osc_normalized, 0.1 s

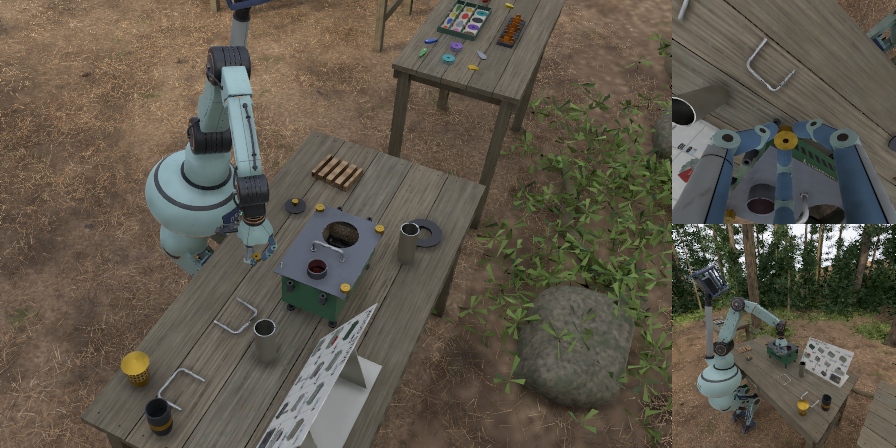R 306 -316 216, 0 0 -100, -10 99 0, 21, tips 0 -16 146, 17 10 146, -16 10 146. Base. Camera 955 -1329 1575, -27 65 -71, 90 42 5

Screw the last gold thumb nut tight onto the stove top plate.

[0.059, 0.034, 0.037, -0.001, 0.002, 0.204, 0.91, 0.000, 0.000, 0.000, 0.000, 0.000, 0.000, 0.000, 0.000, 0.000, 0.000, 0.000, 0.000]
